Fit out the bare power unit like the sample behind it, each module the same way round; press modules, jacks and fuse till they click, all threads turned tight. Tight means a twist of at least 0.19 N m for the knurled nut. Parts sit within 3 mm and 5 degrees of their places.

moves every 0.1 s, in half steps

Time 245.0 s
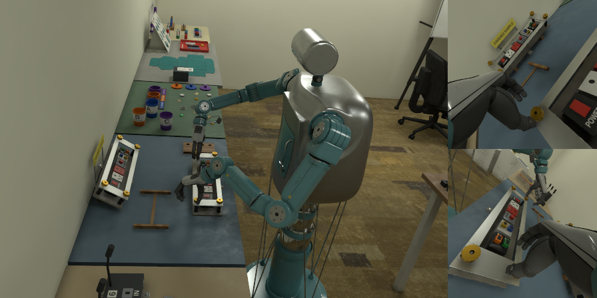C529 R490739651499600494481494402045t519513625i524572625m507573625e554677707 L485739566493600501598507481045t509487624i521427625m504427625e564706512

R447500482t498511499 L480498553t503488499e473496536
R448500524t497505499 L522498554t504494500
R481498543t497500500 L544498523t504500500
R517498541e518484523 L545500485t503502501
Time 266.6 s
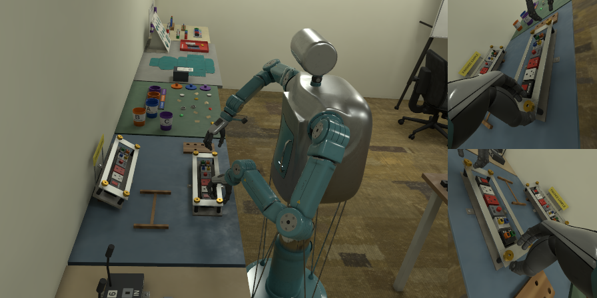C529 R510731664500600500415500448038t515520624i524573626m507573626e576652724 L516739569499600500576501435037t515480624i521427625m504428625e573702492

R485474543500562500500 L500512502
R485478543500560500500
R487482537500550500500 L500502500
R492494527500532500500
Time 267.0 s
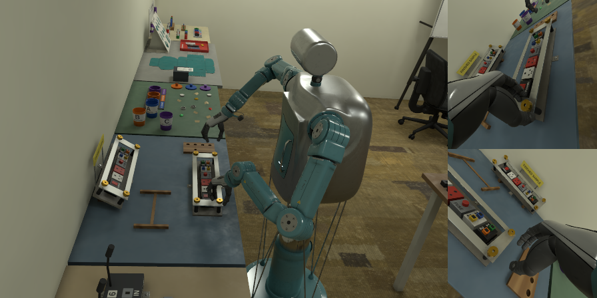C529 R507726672500600500401500486038t515520624i524573626m507573626e577649725 L516740570500600500575501434037t515480624i521427625m504428625e573702492

R495506518500516500500
R497508510500506500500
hold
hold
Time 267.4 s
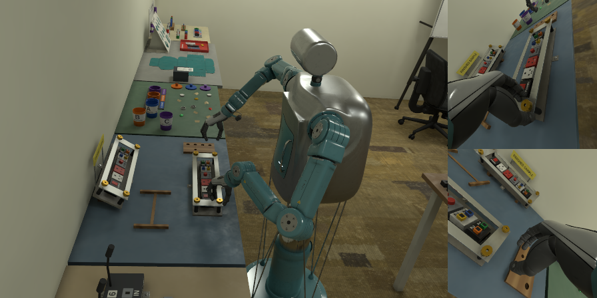C529 R506727675500600500400500493038t515520624i524573626m507573626e577649725 L516740569500600500575500434037t515480624i521427625m504428625e573702492

hold
L500498500t500494500i500505500m501505500
hold
Lt500494500i500505500m500505500
L502502500t500495500i500505500m500505500
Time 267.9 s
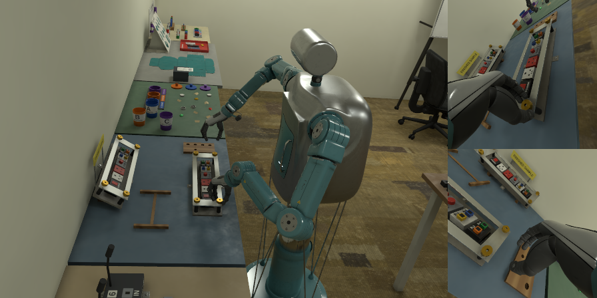C529 R506727675500600500400500493038t515520624i524573626m507573626e577649725 L516740569500600500575500434027t515474625i521432625m504433625e573702492

Lt500498500i500505500m500505500
Lt500501500i500505500m500505500
Li500505500m500505500
Li500505500m500505500
Li500501500m500505500
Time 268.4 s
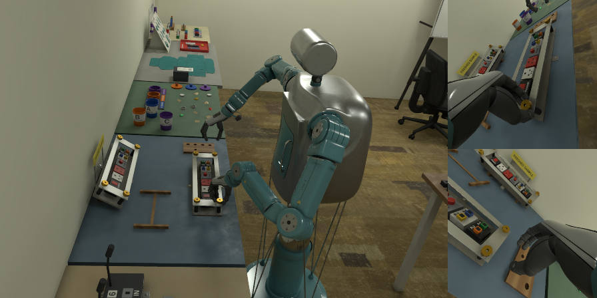C529 R506727675500600500400500493038t515520624i524573626m507573626e577649725 L517740570499600500575501434021t515475625i521438626m504440626e573702492

Lt501488497i499507497m500503498
Lt502477493i499514495m500506497
L500500498500502498500t503469488i499519492m500509495
L500498498500514500500t503471489
L498498500500526500500t503471489i498520492m501510495
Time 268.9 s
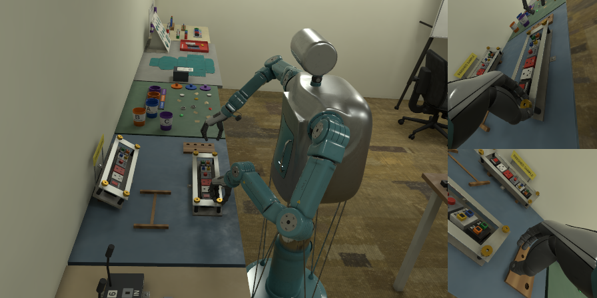C529 R506727675500600500400500493038t515520624i524573626m507573626e577649725 L517740569500600500571500429016t515470624i522439625m503440625e573701492

L498498500500532500500
L498498500500532500500
L498498500500532500500
L500498500500534500500
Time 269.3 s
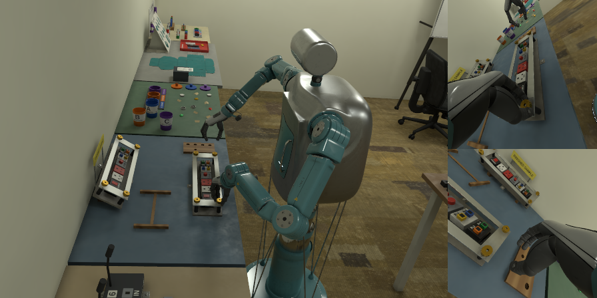C529 R506727675500600500400500493038t515520624i524573626m507573626e577649725 L517740570500600500553500415016t517471624i520439625m504441624e568697489

L500500500500534500500
L498500500500534500500t500471489m501509496e473476490
L498498500500534500500
L498498500500532500500
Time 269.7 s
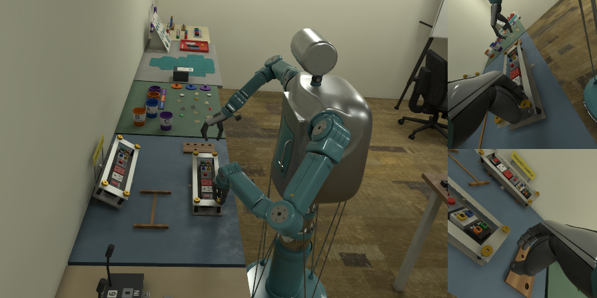C529 R506727675500600500400500493038t515520624i524573626m507573626e577649725 L517740570500600500530500405016t516471624i520439625m504440625e563693487

L498498500500532500500
L498498500500532500500
L498498500500520500500
hold
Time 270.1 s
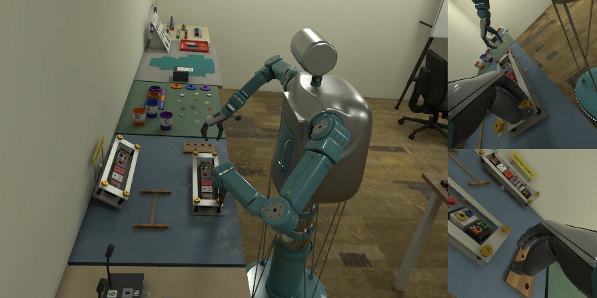C529 R506727675500600500400500493038t515520624i524573626m507573626e577649725 L517740569500600500514500401016t516471624i520439625m504440625e559691487

hold
L498500500500500502500
Lt499471489
hold
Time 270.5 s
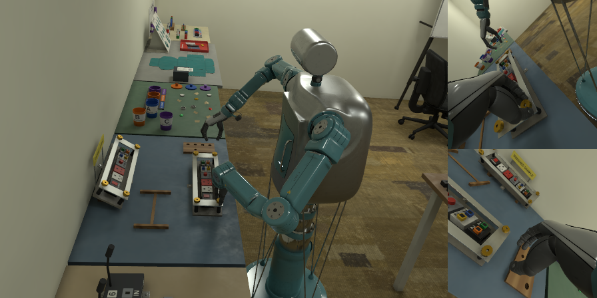C529 R506727675500600500400500493038t515520624i524573626m507573626e577649725 L517740569500600500513500401016t516471624i520439625m504440625e559691487

L498498500500500500500
hold
hold
L498500500500502500500
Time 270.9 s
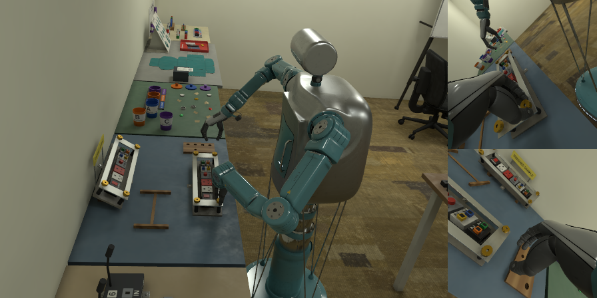C529 R506727675500600500400500493038t515520624i524573626m507573626e577649725 L517740569500600500513500401016t515471624i520439625m504440625e559691487

L498500500500514500500
L498498500500528500500
L498498500500534500500
L498500502500536500500
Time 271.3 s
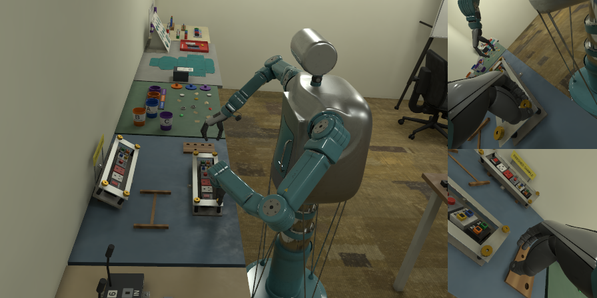C529 R506727675500600500400500493038t515520624i524573626m507573626e577649725 L517740569500600500494500400016t515471624i520439625m504440625e556689489

L498500502500536502500t499471489
L498498502500536500500
L498498502500536500500
L498498502500534500500
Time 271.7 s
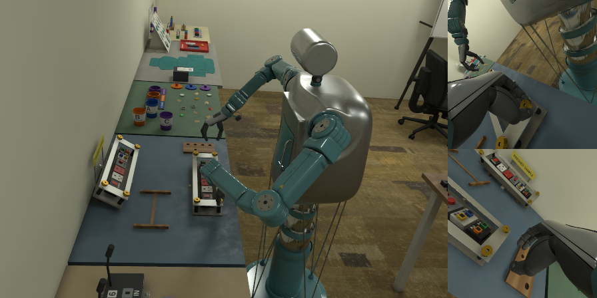C529 R506727675500600500400500493038t515520624i524573626m507573626e577649725 L517740569500600500469500405016t515471624i520439625m504440625e552688492

L498498502500522502500
hold
L498498502500502500500
hold
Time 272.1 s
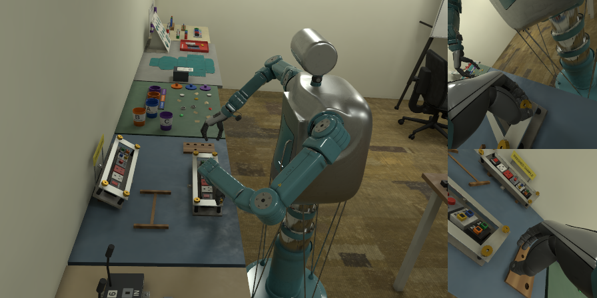C529 R506727675500600500400500493038t515520624i524573626m507573626e577649725 L517740569500600500462500407016t514471624i520439625m504440625e550688494

hold
Lt499478492i501516494m500507497
Lt499492498i500505498m500502499
Lt500501500i499499500m500499500
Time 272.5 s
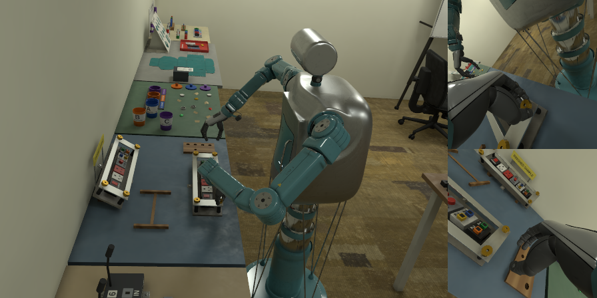C529 R506727675500600500400500493038t515520624i524573626m507573626e577649725 L517740569500600500462500407018t514472624i521438625m504439625e550688494

L498498502500496500500t500501500i499498500
L498498502500468500500t500502500i499498500m500498500
L498500502500436500500t500502500i499498500m500498500
L500502500500410500500t500505500i499495500m500493500
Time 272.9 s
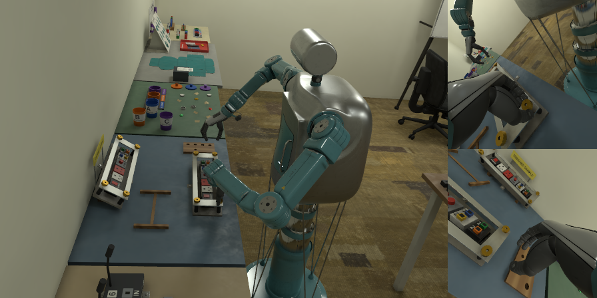C529 R506727675500600500400500493038t515520624i524573626m507573626e577649725 L517740570500600500492500400023t514475624i519435625m504437625e553689491

L502500498500396500500t500507500i501491500m500490500
L502500500500394500500t501505500m500491500
L500500502502402502500t501502500
L498500502502420502500i501499500
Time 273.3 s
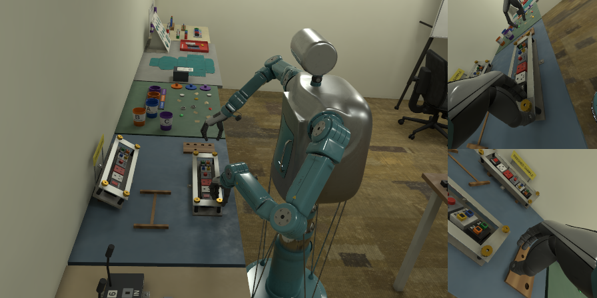C529 R506727675500600500400500493038t515520624i524573626m507573626e577649725 L517740570500600500559500420038t515480624i520427625m504427625e566695487

L498500500500438500500
L498500498500464500500
hold
hold
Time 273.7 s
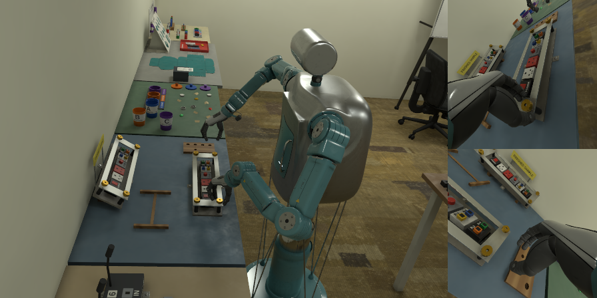C529 R506727675500600500400500493038t515520624i524573626m507573626e577649725 L516740569500600500576501435038t515480624i521427625m504427625e571700491

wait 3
L502502502
hold
hold
L500502500
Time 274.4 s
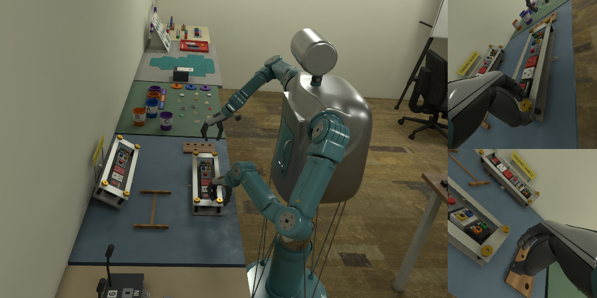C529 R506727675500600500400500493038t515520624i524573626m507573626e577649725 L517740570500600500575501434038t515480624i521427625m504427625e571700491

hold
hold
L492494501504500504500
L480490504507500509500
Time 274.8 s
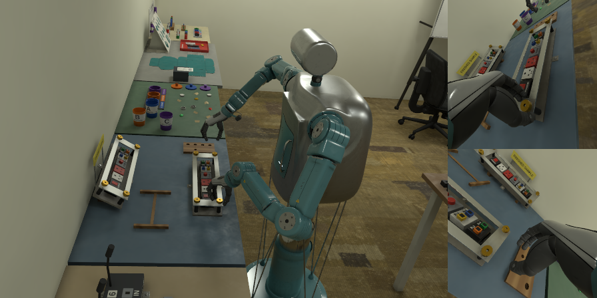C529 R506727675500600500400500493038t515520624i524573626m507573626e577649725 L516740570498600501575502434038t515480624i521427625m504427625e571700491

L463492507507500509500
L453496514
L451498534t499494500
R498502502 L466498554t499486499
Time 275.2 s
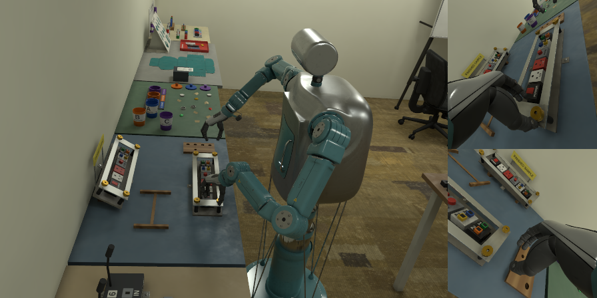C529 R506727675500600500400500493038t515520624i524573626m507573626e577649725 L508739572495600504575506435048t511490625i521427625m504427625e567700494

L512498557t505484499
L550500534t504493499
L550500496t501500500
L529500464t500503501
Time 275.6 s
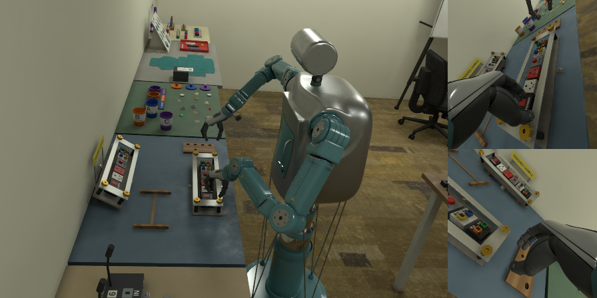C529 R506727675500600500400500493038t515520624i524573626m507573626e577649725 L514739579495600505575507434034t515476624i521427625m504427625e569704498

L506500450
L492502451
L471502466t494509501
L451502482t488513501
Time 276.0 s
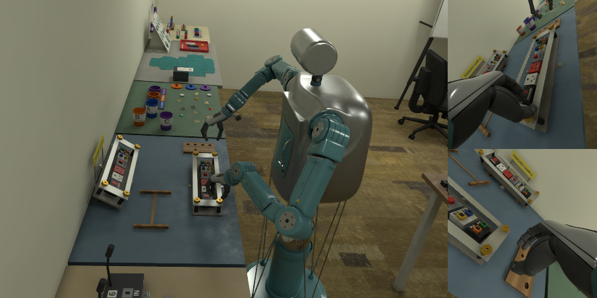C529 R506727675500600500400500493038t515520624i524573626m507573626e577649725 L514739573495600506575507434029t529471623i521427625m504427625e571701492

L447504486t486513501
L456506479t481509501
L483506461t478504501
L512508451494502504500t472500501
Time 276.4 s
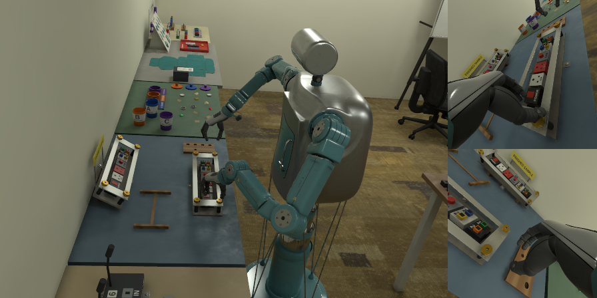C529 R506727675500600500400500493038t515520624i524573626m507573626e577649725 L509738573496600507576507435042t538484623i521427625m504427625e569700493

L533514464490504497500t468500501
L539520487487504491500t466504501
L528524500488504493500t471504499
L512506507t495498499
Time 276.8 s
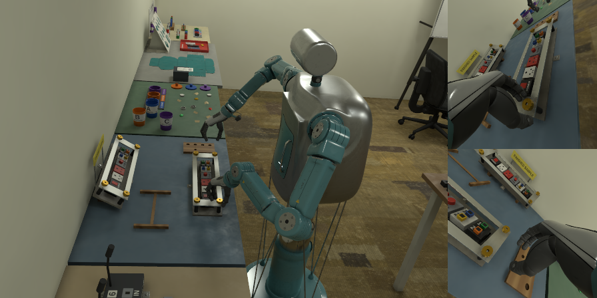C529 R506727675500600500400500493038t515520624i524573626m507573626e577649724 L516740569500600500576500435041t505483624i521427625m504427625e571700491

Lt508497501
L502500502500500500500t512497501
hold
Lt504499500
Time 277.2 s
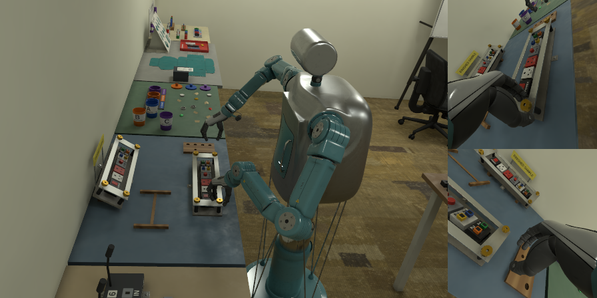C529 R506727675500600500400500493038t515520624i524573626m507573626e577649725 L517740569500600500575500434038t513480624i521427625m504427625e571700491

L500498500t502495500i500505500m500505500
hold
L498498500i500505500m500505500
Lt500496500i500506500m500505500
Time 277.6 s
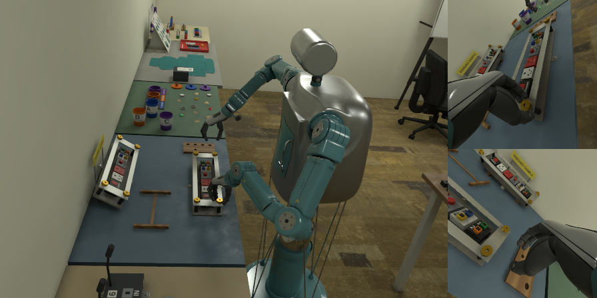C529 R506727675500600500400500493038t515520624i524573626m507573626e577649725 L517740570500600500575500434029t515476624i521432625m504432625e571700491

L500502500t500496500i500505500m500505500
L500502500t500496500i500506500m500505500
Lt500501500i500506500m500505500
Li500504500m500505500
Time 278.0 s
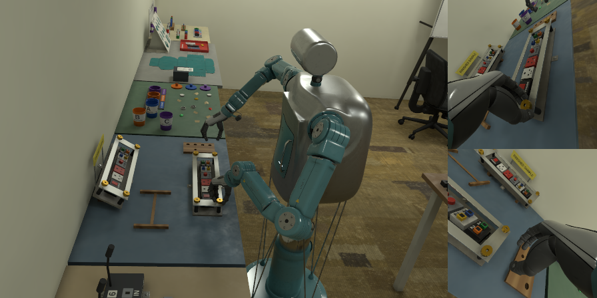C529 R506727675500600500400500493038t515520624i524573626m507573626e577649725 L517740570500600500575500434021t515475625i521438626m504439625e571700491

Li500500499m500505500
Lm500505500
Lt501488497i500509497m500503498
Lt502479494i499516495m500505496
L502500500500506500500t502474492i499518494m501507496
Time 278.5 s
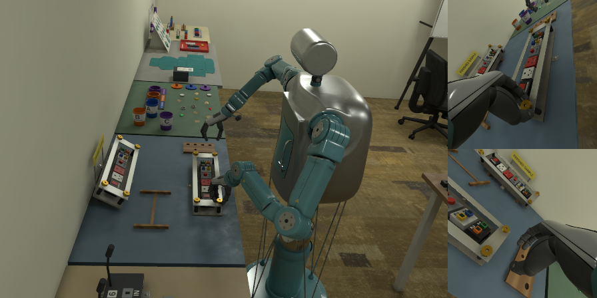C529 R506727675500600500400500493038t515520624i524573626m507573626e577649725 L517740570500600500575500434018t515473624i522440625m504440625e571700491

L500500500500520500500t502479494i499515495
L500500500500530500500
L500500500500532500500
L500500500500532500500t500478493i498516494m500506497
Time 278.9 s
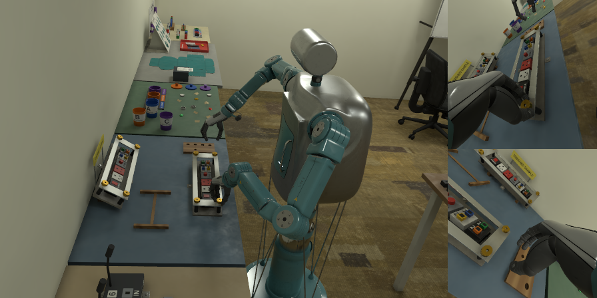C529 R506727675500600500400500493038t515520624i524573626m507573626e577649725 L516740570500600500563500422016t517472624i522440625m505441625e568697489

L502500500500534500500t500475491i498518493m500507497
L502500500500534500500t499472490i498520492m500507497
L500500500500534500500t498472489i499521491m500508497
L500500500500534500500i499522491
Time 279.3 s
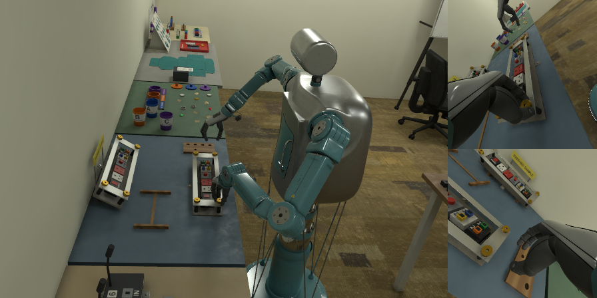C529 R506727675500600500400500493038t515520624i524573626m507573626e577649725 L517740570500600500542500409015t520471624i521439626m504442624e564693487

L500500500500534500500t496472489m501507497
L500500500500534498500
L500500500500534500500
L500500500500526500500t494473489i500523490
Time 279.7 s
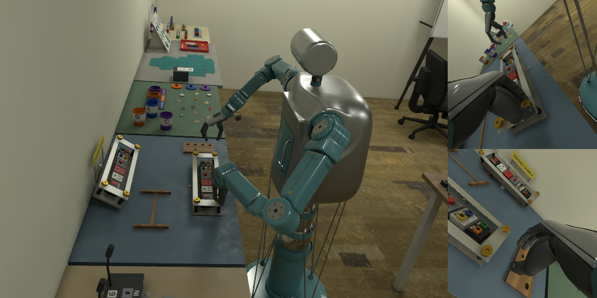C529 R506727675500600500400500493038t515520624i524573626m507573626e577649725 L517740570500600500520500402015t521471624i520439626m504443625e559690487

L502500500500514500500
Lt492473489m501506497
Li492516492m501508496
L494498502i493509496m501512495
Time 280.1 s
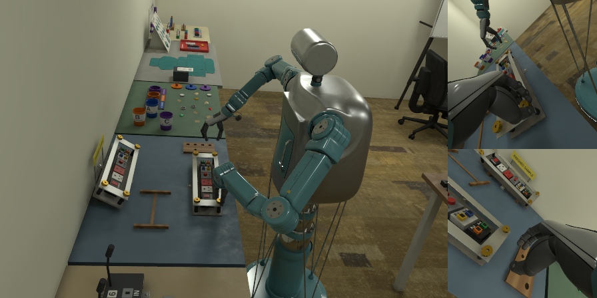C529 R506727675500600500400500493038t515520624i524573626m507573626e577649725 L518740570500600500513500401011t517469623i526448623m504439626e559690487

hold
Lt498474490i498511495m501514494
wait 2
Lt499486496i498506498m501507497
L488496499t500499500i500500501m500501500
Lt500501500i500499500m500499500
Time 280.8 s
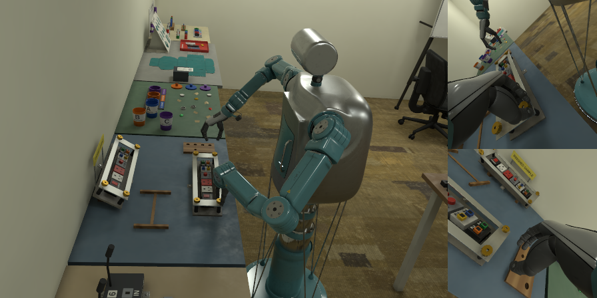C529 R506727675500600500400500493038t515520624i524573626m507573626e577649725 L518740570501600500513500401015t516472624i523445625m504438626e559690487

L488494499t500501500i500499500m500498500
L488490499t499501499i500499499m500498499
L490484499t499502499i500498499m500497499
L494478500t498506500i500489500m500492500
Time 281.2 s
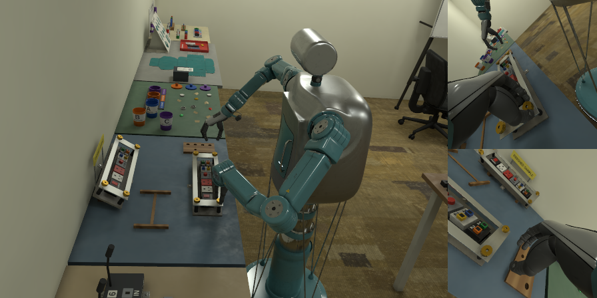C529 R506727675500600500400500493038t515520624i524573626m507573626e577649725 L517738570500600500513500401022t516475624i524441624m504435625e558689487

L498474498t499509500i499484500m500491500
L500474500t499506501i498486501
L500478500500498500500t500501500i498494500
L500488500500488500500
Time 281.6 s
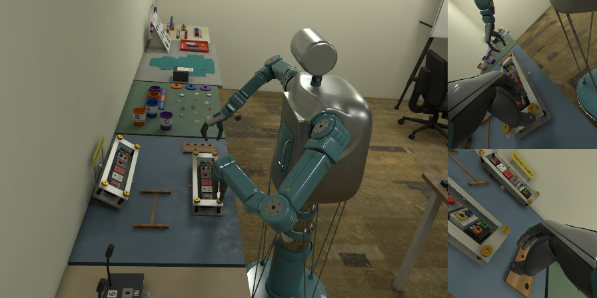C529 R506727675500600500400500493038t515520624i524573626m507573626e577649725 L517733570500600500515500401039t515481624i522427625m504427626e557687486

L500498500500476500500t500498500
L500504500500466500500
L498506498500458500500
L500508498500452500500
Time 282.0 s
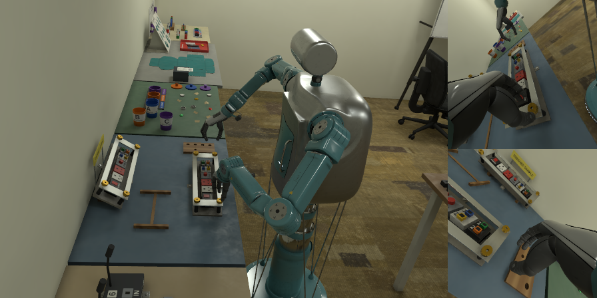C529 R506727675500600500400500493038t515520624i524573626m507573626e577649725 L517734569500600500540500408038t515480624i521427625m504427626e560690485

L500508500500448500500
L500508502500450500500
L500508500500456500500
L500508500500464500500
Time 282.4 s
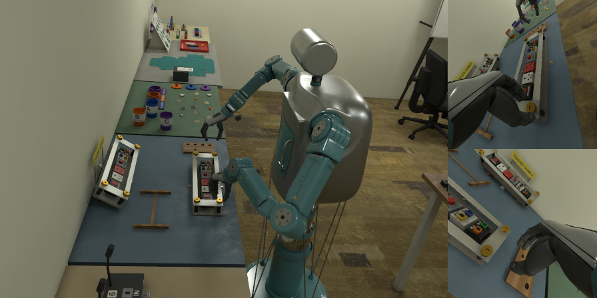C529 R506727675500600500400500493038t515520624i524573626m507573626e577649725 L517736569500600500568500427038t515480624i521427625m504427626e566695488

L500512500500472500500
L500518500500484500500
L500524500
L502520500
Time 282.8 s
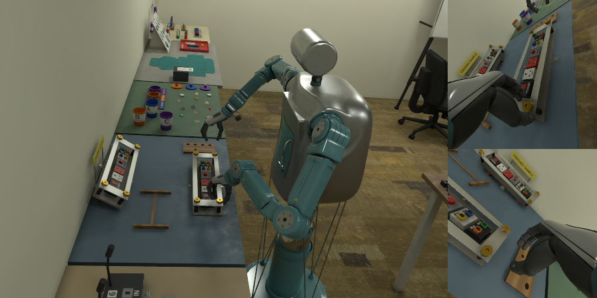C529 R506727675500600500400500493038t515520624i524573626m507573626e577649725 L517739570500600500575500434038t515480624i521427625m504427626e569699490

L500512500
L500506500
hold
hold
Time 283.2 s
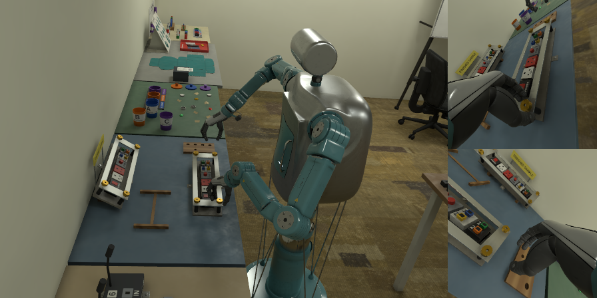C529 R506727675500600500400500493038t515520624i524573626m507573626e577649725 L517740570500600500575500434038t515480624i521427625m504427625e570699490

L492494501506500506500
L482490505509500513500
L465492507
L453496514e469496518
